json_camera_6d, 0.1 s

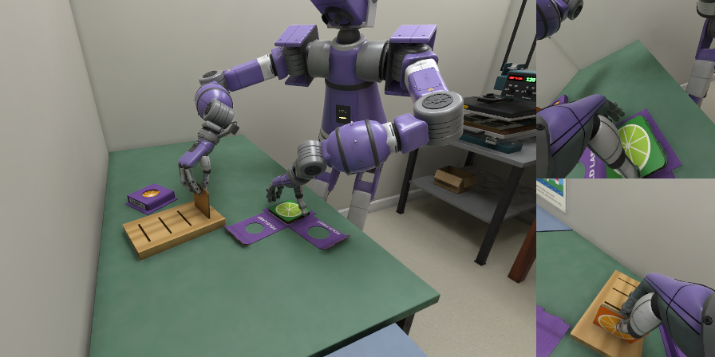R -195 30 836, 10 94 32, -79 27 -55, 3, tips 15 36 125, 21 53 126, 4 54 125, -12 52 122. L 67 79 894, 8 87 50, 64 34 -69, 96, tips 15 16 121, 21 -109 123, 4 -108 124, -13 -109 120. Base. Camera 491, 0 -90 -44
{"right": {"position": [-0.195, 0.030, 0.836], "rotation": [0.602, 0.194, -0.775, -0.792, 0.271, -0.547], "gripper": 0.003, "thumb": [0.015, 0.036, 0.125], "index": [0.021, 0.053, 0.126], "middle": [0.004, 0.054, 0.125], "ring": [-0.012, 0.052, 0.122]}, "left": {"position": [0.067, 0.079, 0.894], "rotation": [0.766, -0.370, 0.525, 0.638, 0.338, -0.692], "gripper": 0.096, "thumb": [0.015, 0.016, 0.121], "index": [0.021, -0.109, 0.123], "middle": [0.004, -0.108, 0.124], "ring": [-0.013, -0.109, 0.120]}, "base": [0.000, 0.000, 0.000]}

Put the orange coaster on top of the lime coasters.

{"right": {"position": [-0.193, 0.005, 0.826], "rotation": [0.604, 0.193, -0.773, -0.789, 0.279, -0.547], "gripper": 0.000, "thumb": [0.016, 0.048, 0.121], "index": [0.021, 0.051, 0.124], "middle": [0.004, 0.049, 0.124], "ring": [-0.012, 0.051, 0.122]}, "left": {"position": [0.065, 0.058, 0.885], "rotation": [0.767, -0.359, 0.532, 0.638, 0.338, -0.692], "gripper": 0.096, "thumb": [0.015, 0.016, 0.121], "index": [0.021, -0.110, 0.122], "middle": [0.004, -0.109, 0.124], "ring": [-0.012, -0.110, 0.120]}, "base": [0.000, 0.000, 0.000]}
